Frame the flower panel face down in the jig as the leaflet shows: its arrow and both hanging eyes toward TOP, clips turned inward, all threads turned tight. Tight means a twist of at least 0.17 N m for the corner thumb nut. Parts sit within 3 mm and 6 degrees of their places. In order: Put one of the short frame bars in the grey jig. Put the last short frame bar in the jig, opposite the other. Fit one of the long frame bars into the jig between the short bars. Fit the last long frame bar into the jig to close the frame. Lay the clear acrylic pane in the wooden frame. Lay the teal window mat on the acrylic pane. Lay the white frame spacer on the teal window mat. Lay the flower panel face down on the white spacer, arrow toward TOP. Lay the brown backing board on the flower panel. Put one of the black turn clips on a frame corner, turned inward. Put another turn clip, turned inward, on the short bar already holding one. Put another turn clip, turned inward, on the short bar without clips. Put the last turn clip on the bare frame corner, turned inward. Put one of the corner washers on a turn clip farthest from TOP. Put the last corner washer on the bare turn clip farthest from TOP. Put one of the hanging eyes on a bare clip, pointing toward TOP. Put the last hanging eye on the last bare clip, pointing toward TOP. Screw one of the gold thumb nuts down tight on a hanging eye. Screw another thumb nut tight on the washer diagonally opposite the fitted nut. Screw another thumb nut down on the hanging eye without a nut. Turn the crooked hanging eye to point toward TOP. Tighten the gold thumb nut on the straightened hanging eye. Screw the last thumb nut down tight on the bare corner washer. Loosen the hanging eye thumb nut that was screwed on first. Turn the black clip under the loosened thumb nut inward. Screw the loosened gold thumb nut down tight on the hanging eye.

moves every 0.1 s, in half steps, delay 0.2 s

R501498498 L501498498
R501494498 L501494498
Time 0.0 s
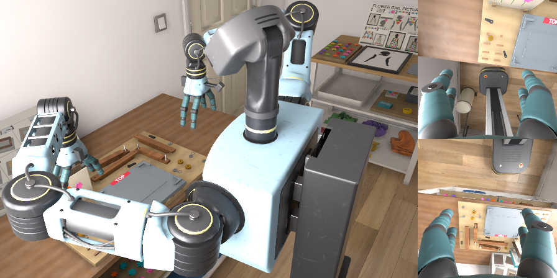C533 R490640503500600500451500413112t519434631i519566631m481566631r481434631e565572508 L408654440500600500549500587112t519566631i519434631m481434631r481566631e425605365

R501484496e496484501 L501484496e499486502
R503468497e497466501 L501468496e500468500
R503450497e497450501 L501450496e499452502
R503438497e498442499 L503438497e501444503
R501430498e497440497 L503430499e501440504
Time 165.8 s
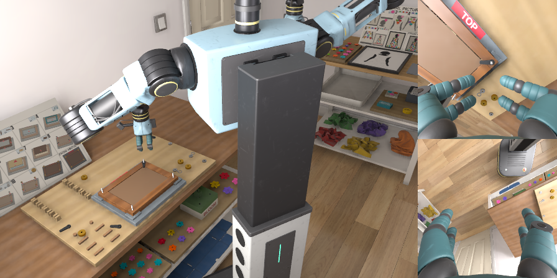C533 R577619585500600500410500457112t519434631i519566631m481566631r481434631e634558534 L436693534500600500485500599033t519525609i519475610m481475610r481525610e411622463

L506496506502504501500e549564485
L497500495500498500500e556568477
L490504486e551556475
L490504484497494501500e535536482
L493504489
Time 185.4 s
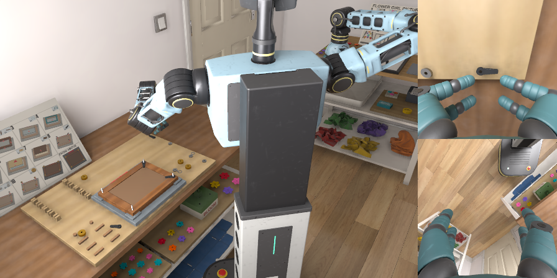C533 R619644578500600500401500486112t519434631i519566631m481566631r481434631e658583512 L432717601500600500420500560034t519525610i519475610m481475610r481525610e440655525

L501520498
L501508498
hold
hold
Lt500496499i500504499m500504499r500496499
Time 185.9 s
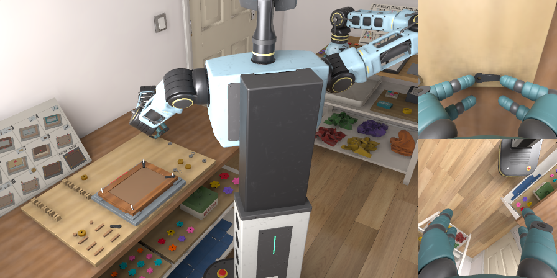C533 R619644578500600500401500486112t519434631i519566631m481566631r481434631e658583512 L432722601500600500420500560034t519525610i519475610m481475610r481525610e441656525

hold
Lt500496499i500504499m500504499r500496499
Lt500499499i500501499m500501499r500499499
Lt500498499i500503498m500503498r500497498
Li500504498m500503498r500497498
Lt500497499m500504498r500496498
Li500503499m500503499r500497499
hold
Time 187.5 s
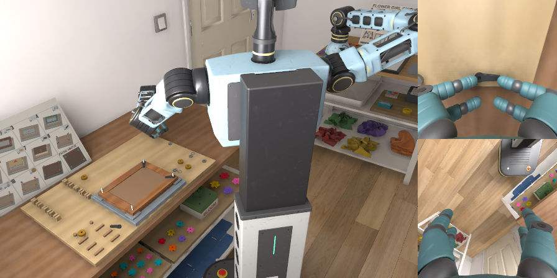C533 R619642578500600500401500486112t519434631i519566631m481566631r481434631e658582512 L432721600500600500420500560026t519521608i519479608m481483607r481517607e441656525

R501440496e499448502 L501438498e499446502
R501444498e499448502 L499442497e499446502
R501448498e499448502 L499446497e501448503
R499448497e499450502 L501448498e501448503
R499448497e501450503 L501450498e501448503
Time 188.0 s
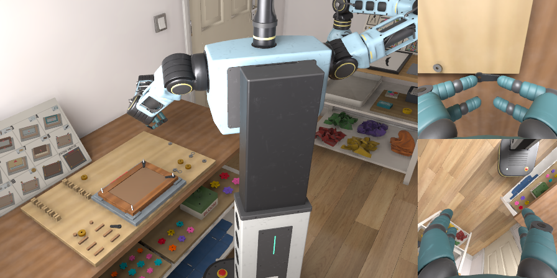C533 R619630578500600500401500486112t519434631i519566631m481566631r481434631e658571511 L432709600500600500420500560026t519521608i519479608m481483607r481517607e441645525

R499450496e501450504 L501452498e503448503
R499458496e501452504 L499458497e505448504
R499474497e501464504 L501472498e507462504
hold
R501498498
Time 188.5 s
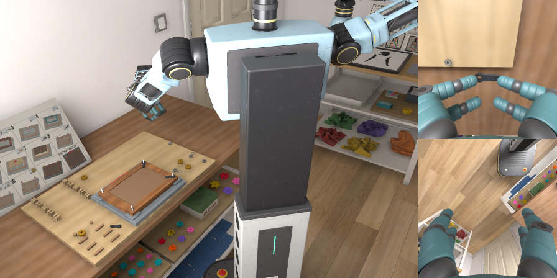C533 R619619577500600500401500486112t519434631i519566631m481566631r481434631e658558512 L432698600500600500420500560026t519521608i519479608m481483607r481517607e442632525

hold
L499498497
hold
hold
L497500489500490500500
L493500477500478500500
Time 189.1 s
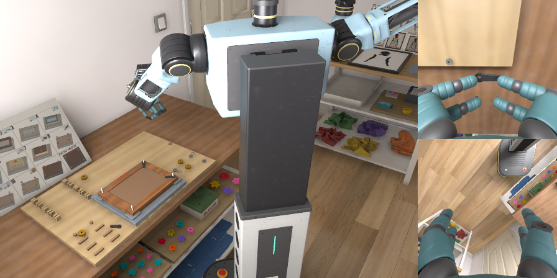C533 R619619578500600500401500486112t519434631i519566631m481566631r481434631e658557512 L432698600500600500420500560026t519521608i519479608m481483607r481517607e442631525

L487502451500452500500
L479504423500426500500
L473506396500400500500
L470506380500384500500
L468508374498376499500
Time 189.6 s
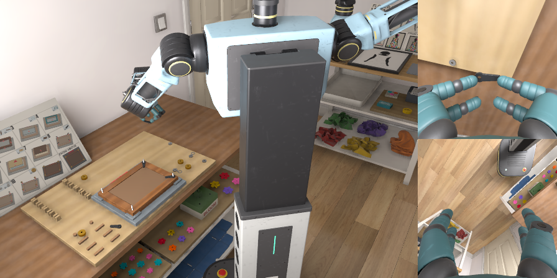C533 R619619578500600500401500486112t519434631i519566631m481566631r481434631e658557512 L430698592500600500405500532026t519521608i519479608m481483607r481517607e439634518

L467508371498372499500e501526384
L465510370498372499500e515524385
L465510370498370499500e528524389
L465508370498370499500e541520396
L465508370498370499500e554520402
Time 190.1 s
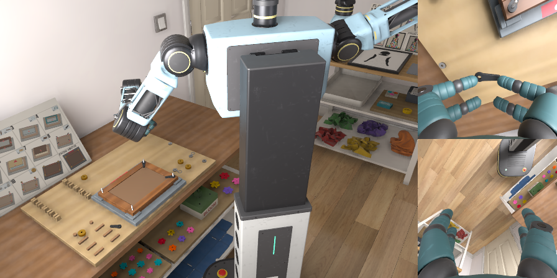C533 R619619578500600500401500486112t519434631i519566631m481566631r481434631e658558512 L423700565500600501418500443026t519521608i519479608m481483607r481517607e437641492

L466508368498372499500e566518410
L466510368498372499500
L466510368498370499500
L466510368498370499500
L466510368496370499500
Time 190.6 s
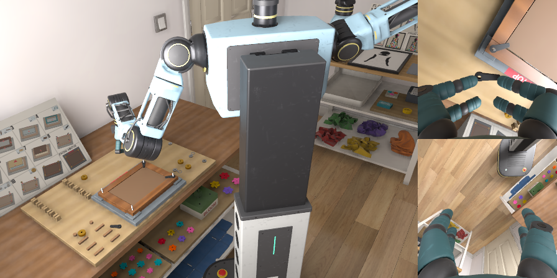C533 R619619577500600500401500486112t519434631i519566631m481566631r481434631e658557512 L416701537500600501501501400026t519521608i519479608m481483607r481517607e449645470

L468510369496370499500
L468512369496370501500
L468512369497372501500
L470512376497378501500
L473512390498390499500
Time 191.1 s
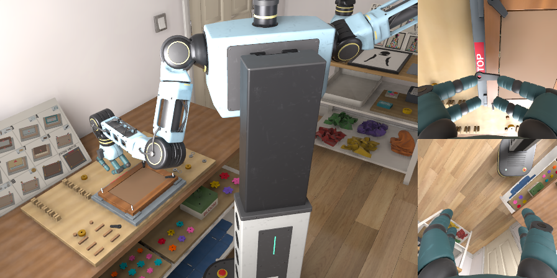C533 R619619577500600500401500486112t519434631i519566631m481566631r481434631e658557512 L408703509501600501584500445026t519521608i519479608m481483607r481517607e466647461

L480514413498414499500
L486514441498440499500
L494510466498466499500t500497500i500505497m500501500r500499500
hold
L499502496
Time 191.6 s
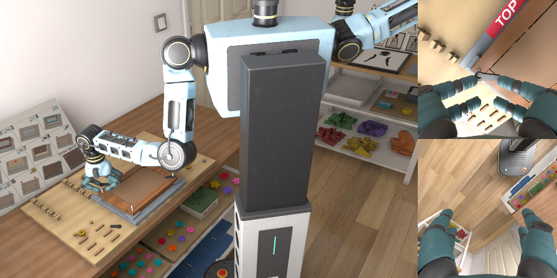C533 R619619577500600500401500486112t519434631i519566631m481566631r481434631e658557512 L404706489501600501599499511026t519521608i519479608m481483607r481517607e474649462

hold
hold
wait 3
L499502502499498502500
L499506504499496502500
L498510506500494500500
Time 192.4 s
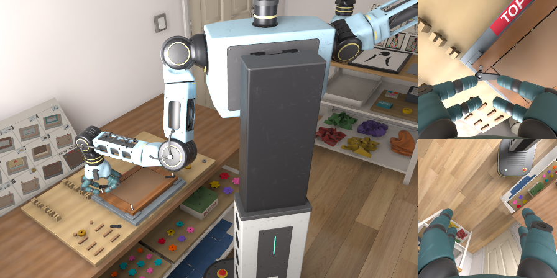C533 R619619577500600500401500486112t519434631i519566631m481566631r481434631e658557512 L403706489501600500599499515026t519521610i519479608m481484607r481516607e475649463

L499512504
L499512502
L500512500
L500512500
L500514500
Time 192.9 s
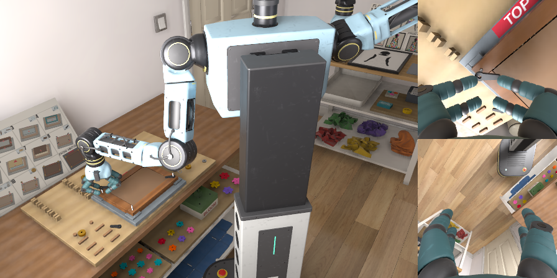C533 R619619577500600500401500486112t519434631i519566631m481566631r481434631e658557512 L403708489501600500599499517026t519521610i519479608m481484607r481516607e475649464

L500514500t500496497i500504498
L501514498
L501514498
L501514498
L499512497
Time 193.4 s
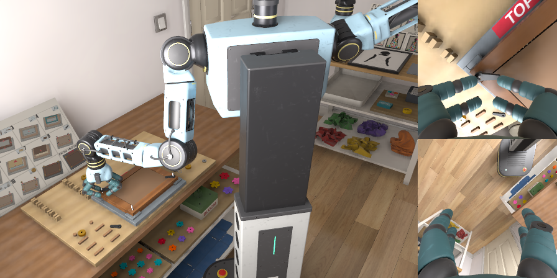C533 R619619577500600500401500486112t519434631i519566631m481566631r481434631e658557512 L403711490501600500599499517026t519521609i519479608m481484607r481516607e475650465

L499510497
hold
hold
L498502499500498500500t500497499i500504498
L498500499t500499499i500502499
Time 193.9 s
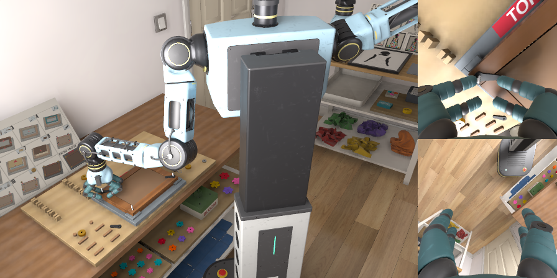C533 R619619577500600500401500486112t519434631i519566631m481566631r481434631e658557512 L403713490500600500599500517026t519521609i519479608m481484607r481516607e475650465

Lt500501500i500499500
Lt500503500i500498500m500497500r500503500
Lt500504501i500496501m500495500r500505500
Li500498501m500495500r500505500
Li500498501m500494502r500506502
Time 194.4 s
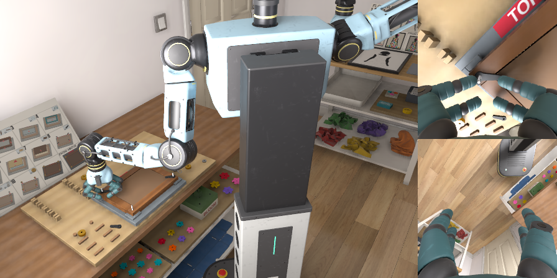C533 R619619577500600500401500486112t519434631i519566631m481566631r481434631e658557512 L403713490500600500598500518029t519523609i519478608m481483607r481517607e475650465

L501498498
L501492498m500496502r500504502
L501486498
L503472492500504500500
L507462479500506500500m500499501r500501501
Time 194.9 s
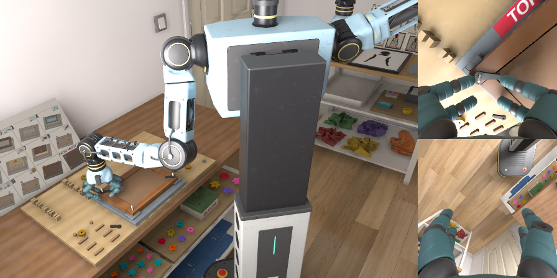C533 R619619577500600500401500486112t519434631i519566631m481566631r481434631e658557512 L403712489500600500598500518033t519525609i519475609m481476609r481524609e475650465

L518460453500512500500
L528468427500518500500
L540480398500524500500
L547492379500526500500
L547508377501524498500
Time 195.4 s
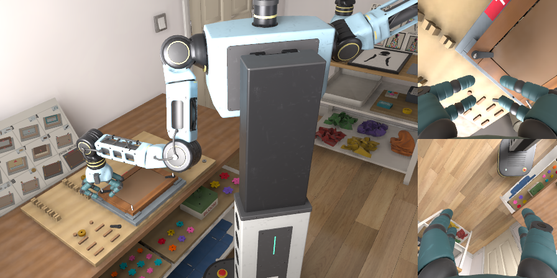C533 R619619578500600500401500486112t519434631i519566631m481566631r481434631e658557512 L407705481500600500600500510033t519525609i519475609m481475610r481525610e478648460

L543522390501522498500
L531540420501516498500
L520550447500510500500
L509548473
L503538491
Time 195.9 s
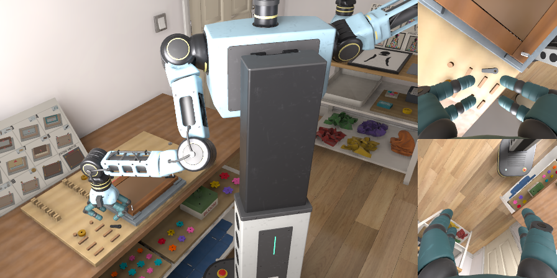C533 R619619577500600500401500486112t519434631i519566631m481566631r481434631e658557512 L416709458500600501600500493033t519525609i519475609m481475610r481525610e489640449

L501524498
hold
hold
hold
hold
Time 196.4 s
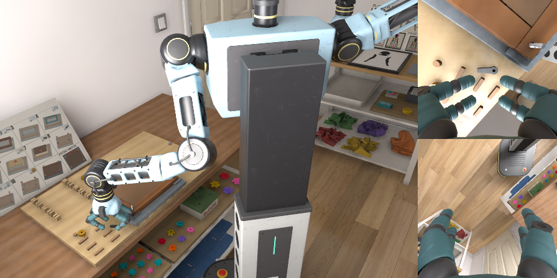C533 R619619577500600500401500486112t519434631i519566631m481566631r481434631e658557512 L417715456500600500600500492033t519525609i519475609m481475610r481525610e490640449

hold
hold
L497500501
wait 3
L500504500489500501500
L500510500480500502500
L500518500468500502500
L500522500461500504500
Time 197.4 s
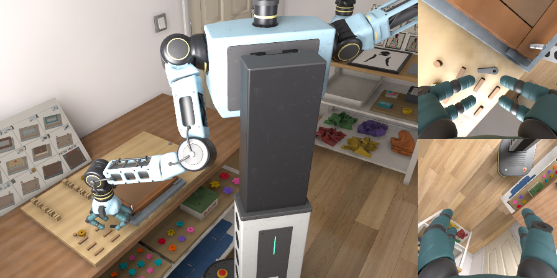C533 R619619577500600500401500486112t519434631i519566631m481566631r481434631e658557512 L417715456500600499600500492033t519525609i519475609m481475610r481525610e490640449

L500522500465500503500
L499518502476500503500
L500514500
L500510500t500495500i500505500m500504500r500496500
hold
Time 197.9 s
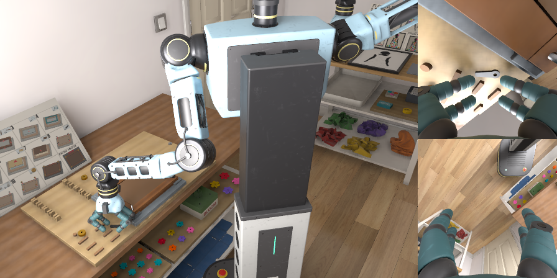C533 R619619577500600500401500486112t519434631i519566631m481566631r481434631e658557512 L417719456498597476600500492033t519525609i519475609m481475610r481525610e488643452

Lt500495500i500505500m500504500r500496500
Lt500499499i500501499m500502499r500498499
Lt500497498i500504497m500504497r500496497
Li500505497m500504497r500496497
L498502499m500504498r500496498
Lm500502500r500498500
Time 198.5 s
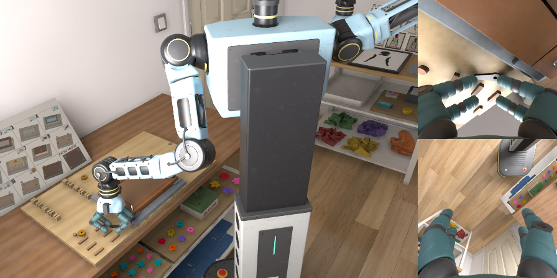C533 R619619577500600500401500486112t519434631i519566631m481566631r481434631e658557512 L417721456498597474600500492026t519521609i519479609m481479609r481521609e488643453

Lt500498499i500503499m500499501r500501501
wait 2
L498494499
L500484500
L500462500
L500442500500502500500
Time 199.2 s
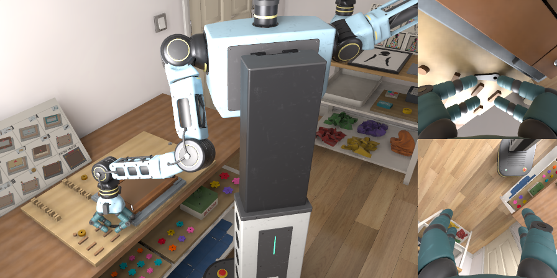C533 R619619577500600500401500486112t519434631i519566631m481566631r481434631e658557512 L417720456498597474600500492026t519521609i519478609m481481608r481519608e488643452

L501428503500508500500
L502426507500518500500
L505442516501536498500i500504498m500501500r500499500
L509464524499554497500t500497499i500505498
L513484532499570497500m500502499r500498499
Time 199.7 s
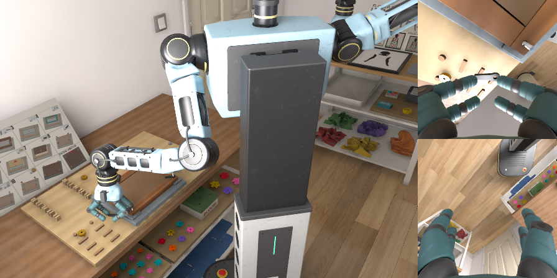C533 R619619577500600500401500486112t519434631i519566631m481566631r481434631e658557512 L417707456496597475599501486026t519521609i519478609m481481608r481519608e491640449

L514496534500580500500i500506497
L515500537500584500500
L515502537501584498500e515464467
L515502537501584498500
L515504537503582499500
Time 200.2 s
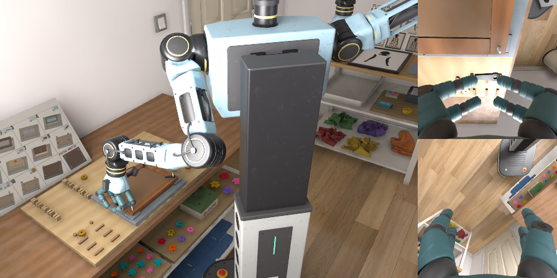C533 R619619577500600500401500486112t519434631i519566631m481566631r481434631e658557512 L420704464482596480572499431026t519521609i519479609m481483607r481517607e495632441

L514504534503580499500
L513504532503572499500
L509502524501556498500
L505502516500538500500
L504500508500520500500
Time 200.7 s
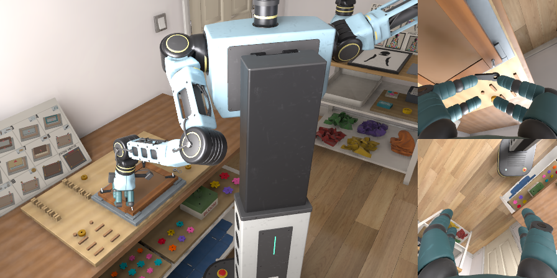C533 R619619577500600500401500486112t519434631i519566631m481566631r481434631e658558512 L423704472475597492527499404026t519521609i519479609m481483607r481517607e494625435

Li500505497
L500500500t500498499i500504498m500499501r500501501
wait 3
L502504501501500498500
L504506501
L506508500501498496500
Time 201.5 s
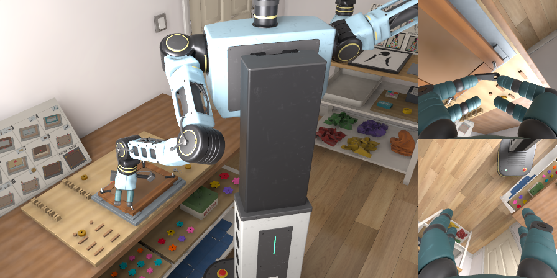C533 R619619577500600500401500486112t519434631i519566631m481566631r481434631e658558512 L423704473474597495515499401026t519521609i519479609m481482608r481518608e493622433

L506508500
L504510499
L503512499
L501512498
L500512500
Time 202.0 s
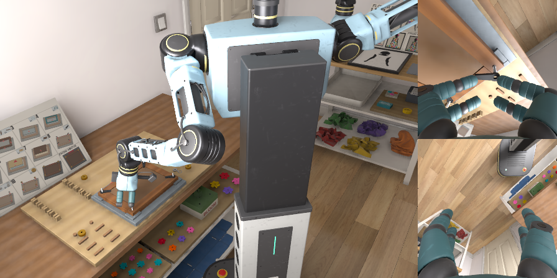C533 R619619577500600500401500486112t519434631i519566631m481566631r481434631e658558512 L425706473476597496516500401026t519521609i519479609m481482608r481518608e493622433

L500512500
L498512499
L498512499
L497512501
L499514502
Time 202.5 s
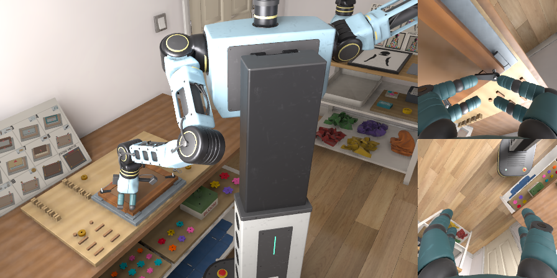C533 R619619577500600500401500486112t519434631i519566631m481566631r481434631e658558512 L425709473476597496516499401026t519521609i519479609m481482608r481518608e493623433

L500514500
L500512500
L500508500
hold
L498502499
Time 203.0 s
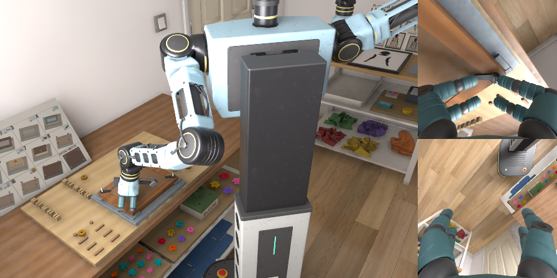C533 R619619577500600500401500486112t519434631i519566631m481566631r481434631e658558512 L425711473476597496516500401026t519521609i519479609m481482608r481518608e493624434

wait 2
Lt500499499i500502499
L498500499t500499500i500499500
Lt500502500i500498500m500498500r500502500
Lt500504501i500496501m500495500r500505500
Lt500505501m500495500r500505500
Lt500503500m500495501r500505501
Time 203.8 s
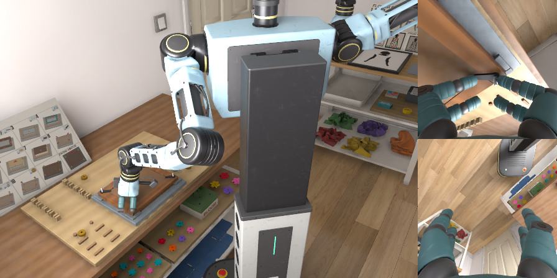C533 R619619577500600500401500486112t519434631i519566631m481566631r481434631e658558512 L425712473476597496516500401027t519521609i519478609m481482608r481518608e492625434

Lt500501500m500496501r500504501
L500498500t500496499i500504499m500504501r500496501
L500494500i500503499
L500486500500502500500t500496499i500504499
L506476508501508498500t500495500i500505500m500504500r500496500
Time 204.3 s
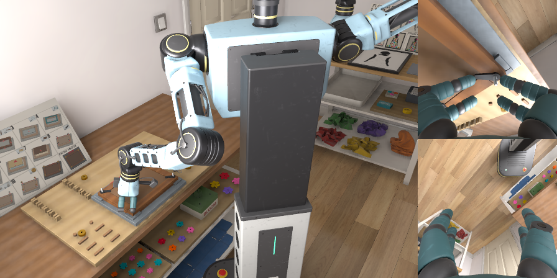C533 R619619577500600500401500486112t519434631i519566631m481566631r481434631e658558512 L425711473476597496516500401031t519523609i519477610m481478609r481522609e493625434

L515468518501516498500t500499499i500502499m500501499r500499499
L535470541501534496500t500498499i500503498m500503498r500497498
L553476564500550494500t500497499i500504498m500505498r500495498e499482489
L572486587499566491500t500497499e508500503
L584494602499574489500t500500501i500500501m500500501r500500501e497512508
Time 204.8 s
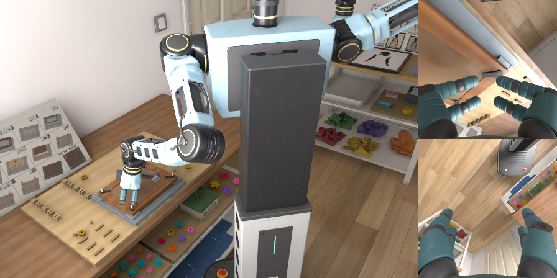C533 R619619577500600500401500486112t519434631i519566631m481566631r481434631e658558512 L429706478477597499503500400022t519519608i519481608m481483608r481517608e493621432

L592498611497580489500t500500501i500500502m500497502r500503502e479520508
L595500614497582489500m500497502r500503502
L595500614495582490500i500500501
L595502614495582490500
L595500614494582492500
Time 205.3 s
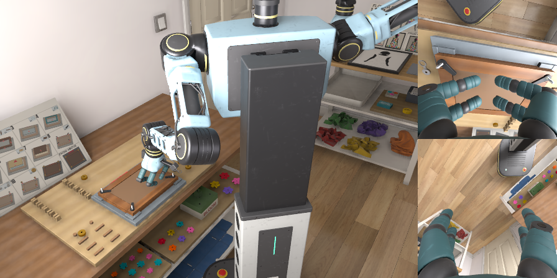C533 R619619577500600500401500486112t519434631i519566631m481566631r481434631e658557512 L448704501486599507448499415018t519517609i519483609m481483609r481517609e490623433

L595500614492582491500
L595500614492582493500
L592500615491582495500
L592500615491582495500
L591502613491580497500
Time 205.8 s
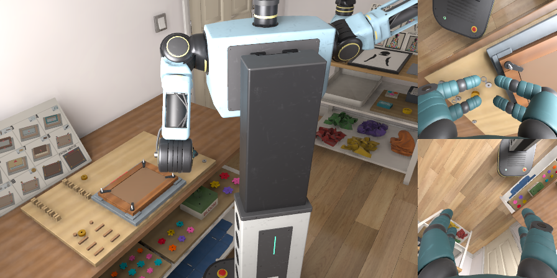C533 R619619577500600500401500486112t519434631i519566631m481566631r481434631e658557512 L469705526496600507408499461018t519517609i519483609m481483609r481517609e475637444

L584510604491574497500
L573522590492564499500
L553538564494548498500
L533548540496530499500
L515546520
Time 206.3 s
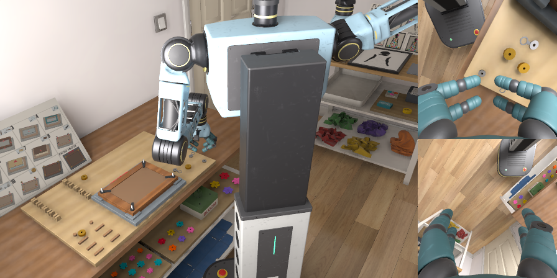C533 R619619578500600500401500486112t519434631i519566631m481566631r481434631e658557512 L488707548499600501401499515018t519517609i519483609m481483609r481517609e468651472

L504538506501506498500
L500522500
hold
hold
hold
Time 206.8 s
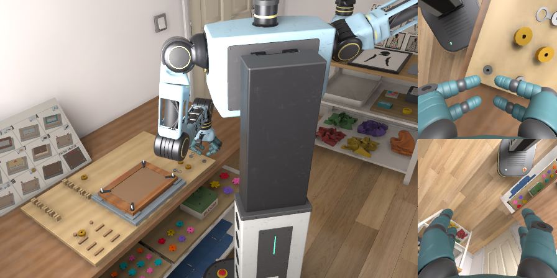C533 R619619577500600500401500486112t519434631i519566631m481566631r481434631e658557512 L491715552500600500403500525018t519517609i519483609m481483609r481517609e468653480

hold
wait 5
L497506495
L497514495
L497524495
L497530497e509502499
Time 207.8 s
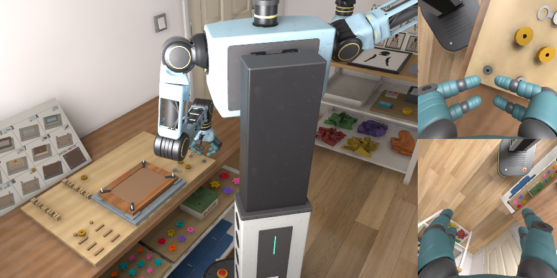C533 R619619578500600500401500486112t519434631i519566631m481566631r481434631e658557512 L491716552500600500403500525018t519517609i519483609m481483609r481517609e468653480

L499530497
L499524497
L499516497
L499508497
hold
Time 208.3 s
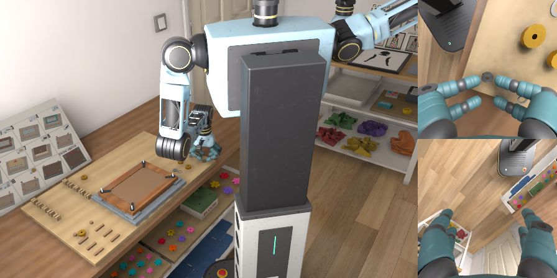C533 R619619578500600500401500486112t519434631i519566631m481566631r481434631e658557512 L491722552500600500403500525018t519517609i519483609m481483609r481517609e470653480

hold
Lt500495500i500505500m500505500r500495500
hold
Lt500495500i500505500m500505500r500495500
Lt500501500i500501500m500505500r500495500
Lt500501500i500499500m500505500r500495500
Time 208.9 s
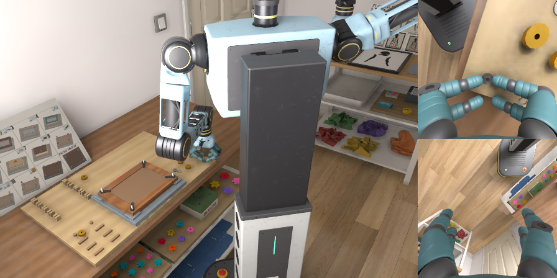C533 R619619578500600500401500486112t519434631i519566631m481566631r481434631e658557512 L491722552500600500403500525011t519513609i519486609m481487609r481513609e470653480

Lm500505500r500495500
Lm500506499r500495500
Lm500506499r500496500
Lt500499499i500503499m500503497r500499499
Lt500497498i500505497m500504495r500498497
